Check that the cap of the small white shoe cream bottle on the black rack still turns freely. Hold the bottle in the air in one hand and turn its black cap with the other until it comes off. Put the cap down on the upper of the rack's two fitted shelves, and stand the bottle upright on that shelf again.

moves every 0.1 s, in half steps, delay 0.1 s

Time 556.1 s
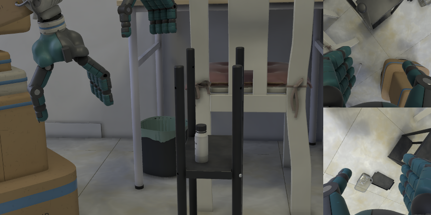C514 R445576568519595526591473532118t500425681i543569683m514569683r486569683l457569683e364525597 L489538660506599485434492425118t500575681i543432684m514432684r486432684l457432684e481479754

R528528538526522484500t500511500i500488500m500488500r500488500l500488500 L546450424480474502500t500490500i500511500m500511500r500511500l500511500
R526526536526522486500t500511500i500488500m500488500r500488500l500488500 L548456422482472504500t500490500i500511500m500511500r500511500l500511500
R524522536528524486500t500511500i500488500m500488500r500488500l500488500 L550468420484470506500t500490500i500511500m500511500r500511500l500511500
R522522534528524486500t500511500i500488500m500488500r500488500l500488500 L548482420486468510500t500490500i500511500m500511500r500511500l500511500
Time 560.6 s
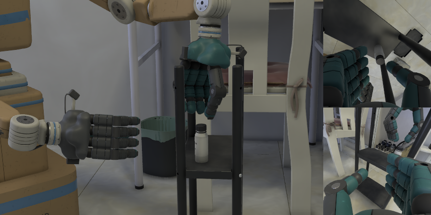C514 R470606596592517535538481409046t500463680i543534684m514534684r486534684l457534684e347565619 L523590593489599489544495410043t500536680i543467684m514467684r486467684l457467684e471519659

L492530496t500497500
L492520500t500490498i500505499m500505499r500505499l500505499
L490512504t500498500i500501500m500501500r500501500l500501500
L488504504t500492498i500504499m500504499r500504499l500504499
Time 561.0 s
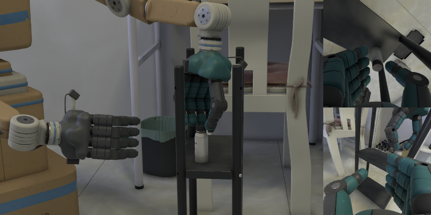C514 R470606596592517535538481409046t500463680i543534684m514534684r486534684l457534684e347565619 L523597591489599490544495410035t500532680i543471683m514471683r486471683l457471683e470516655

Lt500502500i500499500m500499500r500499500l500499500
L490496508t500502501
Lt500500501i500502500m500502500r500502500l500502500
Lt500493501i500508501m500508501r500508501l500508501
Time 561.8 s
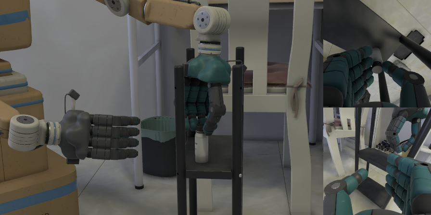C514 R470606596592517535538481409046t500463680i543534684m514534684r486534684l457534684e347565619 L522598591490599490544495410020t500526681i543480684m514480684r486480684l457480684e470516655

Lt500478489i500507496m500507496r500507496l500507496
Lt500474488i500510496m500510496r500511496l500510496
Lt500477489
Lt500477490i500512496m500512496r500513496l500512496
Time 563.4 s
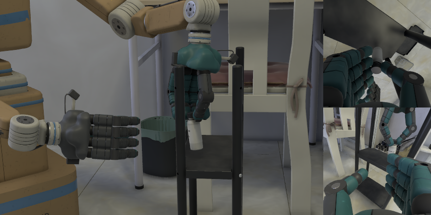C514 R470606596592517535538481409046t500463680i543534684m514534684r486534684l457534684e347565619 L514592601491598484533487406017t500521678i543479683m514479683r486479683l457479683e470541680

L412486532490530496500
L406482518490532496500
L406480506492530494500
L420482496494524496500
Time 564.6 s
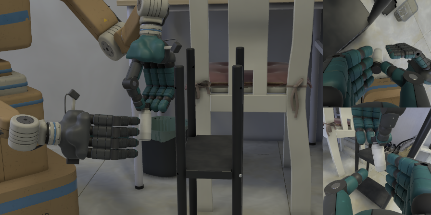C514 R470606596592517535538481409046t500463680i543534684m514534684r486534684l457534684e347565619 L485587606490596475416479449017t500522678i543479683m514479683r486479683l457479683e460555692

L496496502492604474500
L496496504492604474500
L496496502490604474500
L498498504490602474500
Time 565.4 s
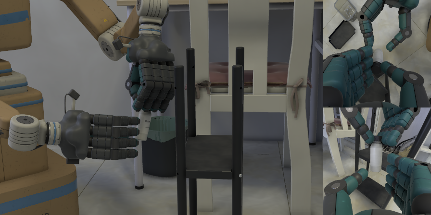C514 R470606596592517535538481409046t500463680i543534684m514534684r486534684l457534684e347565619 L485587607490597477452515586017t500522678i543479683m514479683r486479683l457479683e460555691

L500496504490604474500
L500496502492604474500
L500496502492604474500
L500496500490604474500
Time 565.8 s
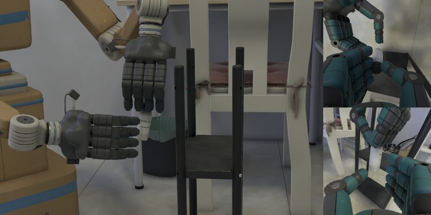C514 R470606596592517535538481409046t500463680i543534684m514534684r486534684l457534684e347565619 L485587607491597478541524588017t500522678i543479683m514479683r486479683l457479683e460555691

L502496502490604474500
L502496500490604474500
L500496500490604474500t500479492r500515494
L500496500490604472500
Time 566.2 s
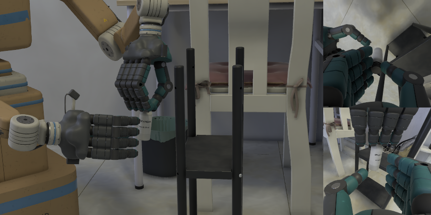C514 R470606596592517535538481409046t500463680i543534684m514534684r486534684l457534684e347565619 L486587607491597477594515529017t500522678i543479683m514479683r486479683l457479683e460555692

L500496500490604472500
L500494498492602474500
L498494498492602474500
L498494498490604474500
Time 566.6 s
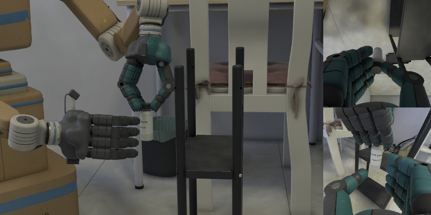C514 R470606596592517535538481409046t500463680i543534684m514534684r486534684l457534684e347565619 L486587607492597477592498462017t500522679i543479683m514479683r486479683l457479683e460555692

L498496498490604474500
L500496498494572482500
L498496500498530492500
hold
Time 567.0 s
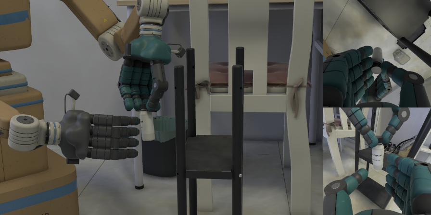C514 R470606596592517535538481409046t500463680i543534684m514534684r486534684l457534684e347565619 L486587606492597476551483416017t500522679i543479683m514479683r486479683l457479683e460555692

hold
hold
hold
L498494500
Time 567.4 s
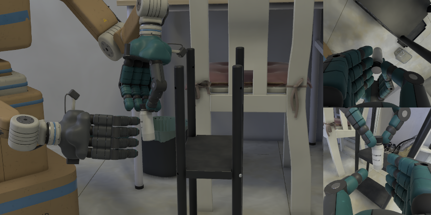C514 R470606596592517535538481409046t500463680i543534684m514534684r486534684l457534684e347565619 L486587606492597476551483416017t500522679i543479683m514479683r486479683l457479683e460555692

L496492500
L496492500500502500500
hold
hold
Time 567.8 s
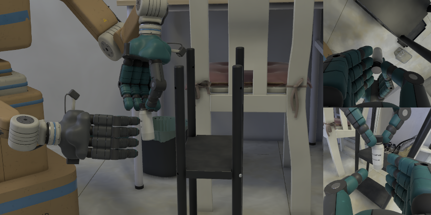C514 R470606596592517535538481409046t500463680i543534684m514534684r486534684l457534684e347565619 L486587606492597476550483415017t500522679i543479683m514479683r486479683l457479683e460555691

R504490504i500499500m500499500r500499500l500499500 L500496502496502506500
R512486508 L502496502494502514500
R520484512 L504498502492504520500
R524488514 L504498502492504520500
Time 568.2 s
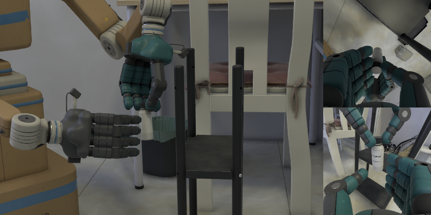C514 R473605597592517535538481410045t500463680i543534684m514534684r486534684l457534684e349564619 L486587606483595473550485415017t500522679i543479683m514479683r486479683l457479683e463553694

R526492514 L502498502494504516500
R526494512i500499500m500499500r500499500l500499500 L500496502496502512500
R518498508t500503499i500498499m500498499r500498499l500498499
R510496506t500502500i500499500m500499500r500499500l500499500 L498494500498500500500
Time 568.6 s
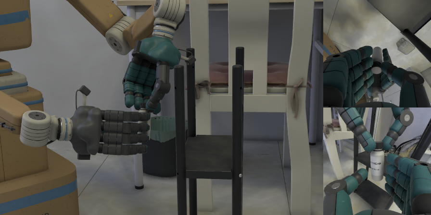C514 R478605599592517535538481409045t500463680i543533684m514533684r486533684l457533684e353561617 L486587607473592471550487414017t500522679i543479683m514479683r486479683l457479683e466551696

hold
R500494504
hold
Rt500503500i500497500m500497500r500497500l500497500
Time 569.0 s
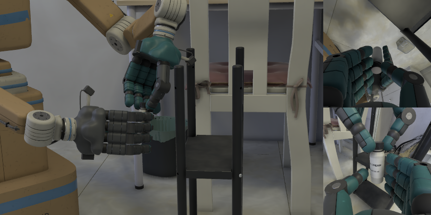C514 R480605599592517535538481409042t500465680i543533684m514533684r486533684l457533684e354561617 L486587606474592470550486414017t500522679i543479683m514479683r486479683l457479683e466551696

Rt500508500i500491500m500491500r500491500l500491500
Rt500505500i500496500m500496500r500496500l500496500
Rt500508498i500497499m500497499r500497499l500497499
Rt500516495i500494498m500494498r500494498l500494498
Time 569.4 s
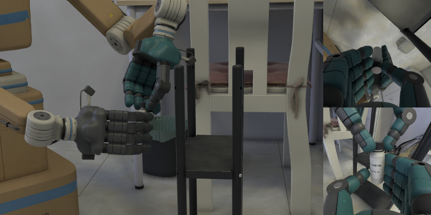C514 R480605599592517535538481409032t500470680i543527684m514527684r486527684l457527684e354561617 L486587606474592470550486414017t500522679i543479683m514479683r486479683l457479683e466551696

Rt500525490i500489497m500489497r500489497l500489497
Rt500525490i500489497m500488497r500488497l500489497
Rt500524490i500488496m500488496r500488496l500489496 Lt500479492r500516493
hold
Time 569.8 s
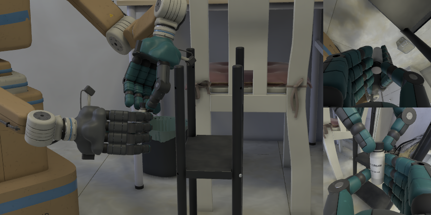C514 R480605599592517535538481409026t500473679i543526683m514526683r486526683l457526683e354561617 L486587606474592470550486414017t500522679i543479683m514479683r486479683l457479683e466551696

Rl500489497 L500496502
hold
hold
hold
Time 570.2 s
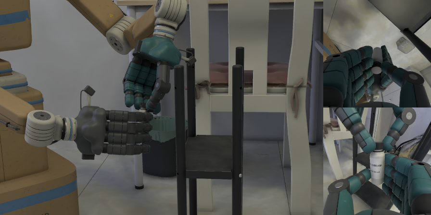C514 R480605599592517535538482409026t500473679i543525683m514525683r486525683l457525683e354561617 L486587606474592470550486414017t500522679i543479683m514480683r486479683l457480683e466551696

R494492502
R494488502
R494488502
hold
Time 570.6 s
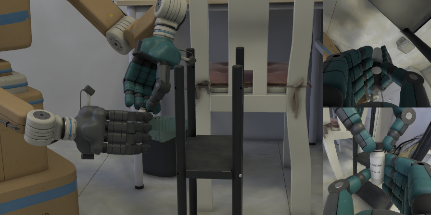C514 R479605599592517535538482409026t500473679i543525683m514525683r486526683l457525683e354561618 L486587607474592470550486414017t500522679i543480683m514480683r486479683l457480683e466551696

hold
L498496500
hold
hold
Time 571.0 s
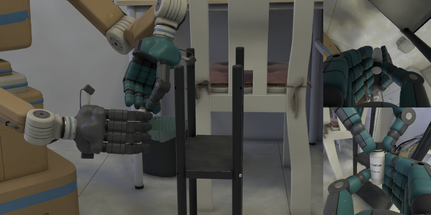C514 R479604599592517535538482409026t500473679i543525683m514525683r486525683l457525683e354561618 L486587606474592470550486414017t500522679i543480683m514480683r486479683l457480683e466551696

hold
Lt500480493i500510497m500510497r500515494l500510497
Lt500490497i500505498m500505498r500507497l500505498
Lt500501500i500499500m500499500r500499500l500499500
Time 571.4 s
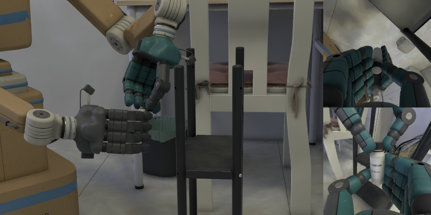C514 R479604599592517535538482409026t500473679i543525683m514525683r486526683l457525683e354561618 L486587606474592470550486414018t500523679i543479683m514479683r486479683l457479683e466551696

hold
Lt500502500i500499500m500499500r500499500l500499500
Lt500502500i500498500m500498500r500498500l500498500
Lt500503500i500497500m500498500r500497500l500498500
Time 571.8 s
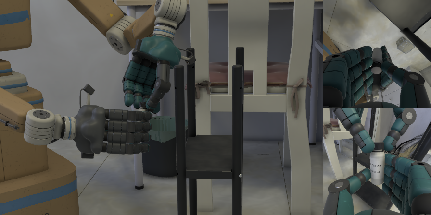C514 R479604599592517535538482409026t500473679i543525683m514525683r486525683l457525683e354561618 L486587606474592470550486414022t500525679i543477683m514477683r486477683l457477683e466551696

Li500498500
hold
Lt500500499
hold
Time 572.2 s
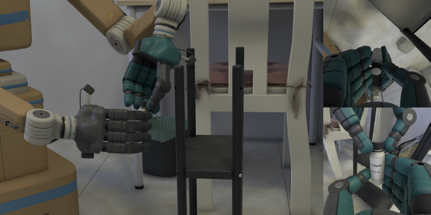C514 R479604599592517535538481409026t500473679i543525683m514525683r486525683l457525683e353561618 L486587606474592470550486414026t500527679i543475683m514475683r486475683l457475683e466551696

L496494500502500496500
L494494500504498488500r500499499
L492492498506496482500
L490490498508496482500t500500501
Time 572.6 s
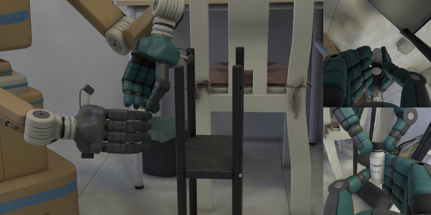C514 R479604599592517535538481409026t500473679i543525683m514525683r486525683l457525683e353561618 L486586606481594472550485415025t500526678i543475683m514475683r486475683l457475683e464553695

L492490498506496486500
Lt500502501i500499500m500499500r500499500l500499500
Lt500503501
Lt500502501
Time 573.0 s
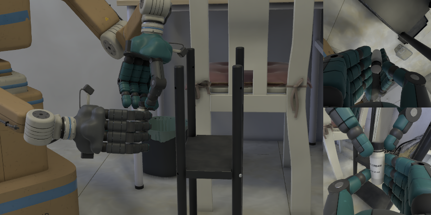C514 R479604599592517535538481409026t500473679i543525683m514525683r486525683l457525683e353561618 L485586606487596474550484415027t500527679i543475683m514475683r486475683l457475683e461554693

L498496500t500496501i500506500m500506500r500506500l500506500
R496494502500500498500 Lt500490501i500511500m500511500r500511500l500511500
Lt500497500i500501500m500501500r500501500l500501500
Lt500490496i500502499m500502499r500502499l500502499
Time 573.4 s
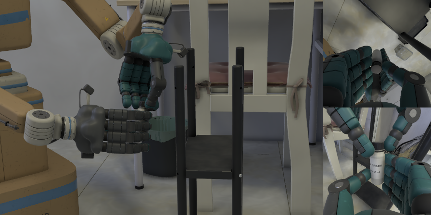C514 R479604599592516535538481409026t500473679i543525683m514525683r486526683l457525683e353561618 L485586606487596475550484415020t500525681i543479684m514479684r486479684l457479684e461554692

Lt500481491i500505497m500505497r500505497l500505497
Lt500477489i500509496m500509496r500510496l500509496
hold
Lt500477490i500511496m500511496r500512496l500511496
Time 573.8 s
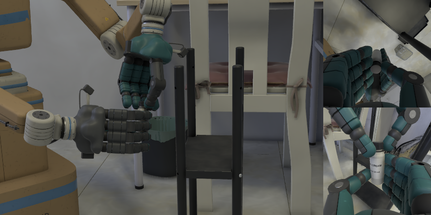C514 R479604600592516535538481410026t500473679i543525683m514525683r486526683l457525683e354561618 L485586606487596475550484415017t500521678i543479683m514479683r486479683l457479683e461554692

R496494500500500500500 Lm500512496r500513496
Rt500523491i500488496m500488496
hold
L500496502502486502500
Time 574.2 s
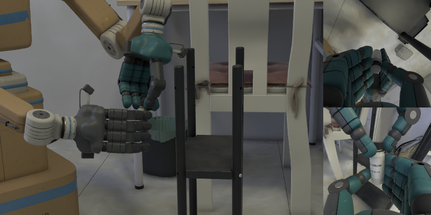C514 R479604600592517535538481410026t500473679i543525683m514525683r486525683l457525683e354561618 L485586606487596475550484415016t500521678i543479683m514479683r486479683l457479683e461554692

L500496502504466508500
L500496502506454512500
L500496502506454512500
L500496502504462508500
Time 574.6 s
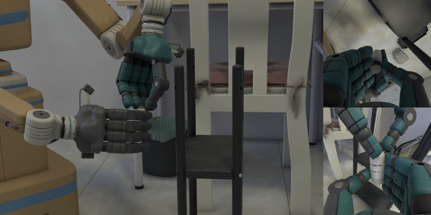C514 R479604600592517536539481410026t500474679i543526683m514526683r486526683l457526683e354561618 L485586606487596475571491430016t500521678i543480683m514480683r486480683l457480683e461554692

L500496502504472506500
L500496502504478506500
Rt500521492i500486495m500486495r500486495 L500496502502480504500
R496494500 L500496502502484504500
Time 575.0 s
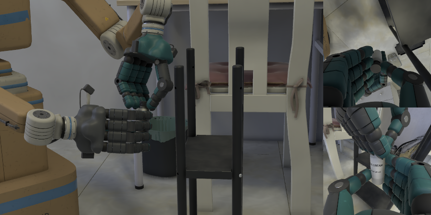C514 R479604600591517537539481410026t500475678i543527684m514527684r486527684l457526683e354561617 L485586606487596475583497444016t500521678i543480683m514480683r486480683l457480683e461554692

L500496502502486502500
L500496502500488502500
L498496504500488502500
L500494504502488502500
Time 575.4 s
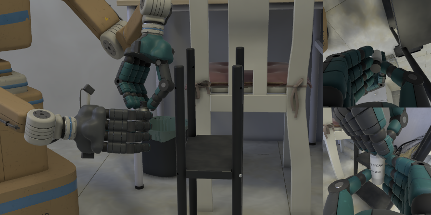C514 R479604600591517537540481410026t500474678i543526683m514526683r486527683l457526683e354561617 L485586606487596475587499451015t500521678i543480683m514480683r486480683l457480683e461554692

L500496502502488502500
Rt500521493 L500496502500488502500
L498496502500488504500
L500494502502488504500
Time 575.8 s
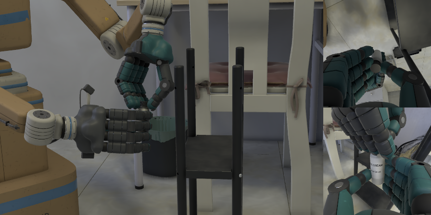C514 R479604600591517537540481410026t500474678i543526683m514526683r486527684l457526683e354561617 L485586606487596475590501457015t500521678i543480683m514480683r486480683l457480683e461554692

L500496502502488502500
L498496502502488502500
L498496504502486502500
L500494502500486502500
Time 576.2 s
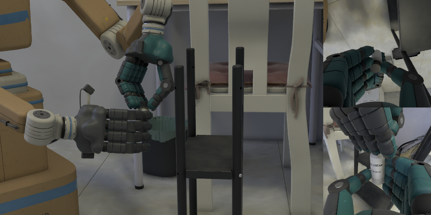C514 R479604600591517537540481410026t500474678i543526683m514526683r486527684l457526683e354561617 L485586606487596475593503462015t500521678i543480683m514480683r486480683l457480683e461554692

L500496502500488502500
L500496502502488502500
Rt500520494i500485495 L498496502502488504500
L498496502502486504500
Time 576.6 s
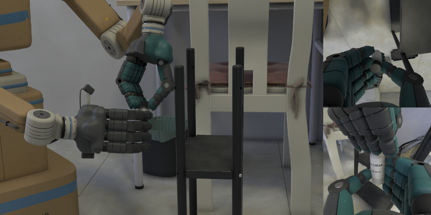C514 R479604600591517537540481410026t500474678i543526683m514526683r486527684l457526683e354561617 L485586606487596475595505469015t500521678i543480683m514480683r486480683l457480683e461554692

L500496504500486502500
L500494502500488502500
L500496502502488502500
L500496502502488502500
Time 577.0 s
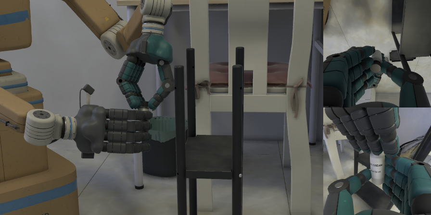C514 R479604600591517537540481410026t500474678i543526683m514526683r486526683l457526683e354561617 L485586606487596475597507476015t500521678i543480683m514480683r486480683l457480683e461554692

L500496502502488502500
L500494502502486504500
L498496502500486504500t500479491i500510497m500512496l500510497
L500496502500488502500
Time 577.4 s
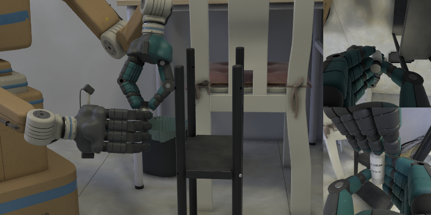C514 R479604600591517537540481410026t500474678i543526683m514526683r486526684l457526683e354561617 L485586606487596475598509482015t500521678i543480683m514480683r486480683l457480683e462554693

L500496502502488502500
L500494502502486502500
L500496502502486502500
L500496504500488502500
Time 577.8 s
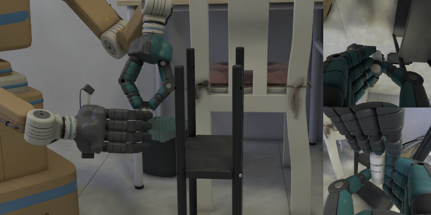C514 R479604600591517537540481410026t500474678i543526683m514526683r486526684l457526683e354561617 L485586607487596475599511488015t500521678i543480683m514480683r486480683l457480683e462554692

L500496502500488502500
L500496502502486502500
L498496502502482504500
L498494502502482504500
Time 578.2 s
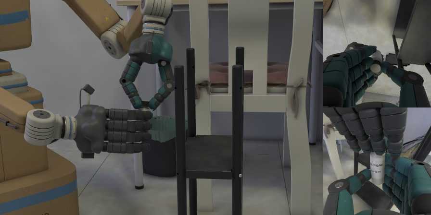C514 R479604600591517537540481410026t500474678i543526683m514526683r486526683l457526683e354561617 L485586607487596475599513497015t500521678i543480683m514480683r486480683l457480683e462554693

L500494504502480504500
L500496502502478504500
Rt500519494i500485494m500485494 L498496502504476506500
L498496502504480506500
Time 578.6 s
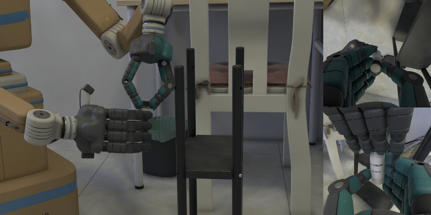C514 R479604600591517537540481410026t500474678i543526683m514526683r486526683l457526683e354561617 L485586607487596475598516511015t500521678i543480683m514480683r486480683l457480683e462554693

L500494502502488502500
L500494502500494500500
hold
Lt500480492
